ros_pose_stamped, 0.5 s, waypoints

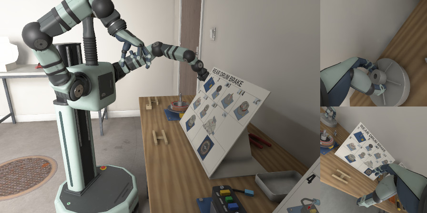R 443 -301 308, -2 0 -100, 98 18 -2, 75, tips 13 -5 104, 20 83 105, 5 83 105, -9 34 56. L 665 272 51, -1 0 -100, -94 -34 1, 46, tips 13 -10 105, 19 -69 105, 5 -69 105, -8 -34 55. Base. Camera 764 -993 421, -30 89 -33, 95 32 0
right_pose: {position: {x: 0.4426, y: -0.3012, z: 0.3076}, orientation: {x: -0.640, y: -0.768, z: 0.007, w: 0.008}}
right_gripper: {position: 0.0750}
right_thumb: {thumb_x: 0.0128, thumb_y: -0.0046, thumb_z: 0.1041}
right_index: {index_x: 0.0202, index_y: 0.0828, index_z: 0.1050}
right_middle: {middle_x: 0.0053, middle_y: 0.0834, middle_z: 0.1053}
right_ring: {ring_x: -0.0085, ring_y: 0.0336, ring_z: 0.0555}
left_pose: {position: {x: 0.6647, y: 0.2717, z: 0.0515}, orientation: {x: 0.817, y: -0.577, z: -0.003, w: 0.001}}
left_gripper: {position: 0.0457}
left_thumb: {thumb_x: 0.0128, thumb_y: -0.0105, thumb_z: 0.1046}
left_index: {index_x: 0.0195, index_y: -0.0687, index_z: 0.1054}
left_middle: {middle_x: 0.0050, middle_y: -0.0688, middle_z: 0.1052}
left_ring: {ring_x: -0.0083, ring_y: -0.0339, ring_z: 0.0550}
base: {forward: 0.0000, left: 0.0000, turn_left: 0.000}

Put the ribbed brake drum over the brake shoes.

right_pose: {position: {x: 0.4430, y: -0.3017, z: 0.3068}, orientation: {x: -0.640, y: -0.768, z: 0.007, w: 0.007}}
right_gripper: {position: 0.0748}
right_thumb: {thumb_x: 0.0127, thumb_y: -0.0046, thumb_z: 0.1041}
right_index: {index_x: 0.0201, index_y: 0.0833, index_z: 0.1051}
right_ring: {ring_x: -0.0086, ring_y: 0.0335, ring_z: 0.0550}
left_pose: {position: {x: 0.6647, y: 0.2717, z: 0.0495}, orientation: {x: 0.817, y: -0.577, z: -0.003, w: 0.001}}
left_gripper: {position: 0.0455}
left_thumb: {thumb_x: 0.0129, thumb_y: -0.0101, thumb_z: 0.1046}
left_index: {index_x: 0.0195, index_y: -0.0679, index_z: 0.1054}
left_middle: {middle_x: 0.0050, middle_y: -0.0678, middle_z: 0.1052}
left_ring: {ring_x: -0.0083, ring_y: -0.0329, ring_z: 0.0553}
base: {forward: -0.0001, left: 0.0002, turn_left: 0.000}
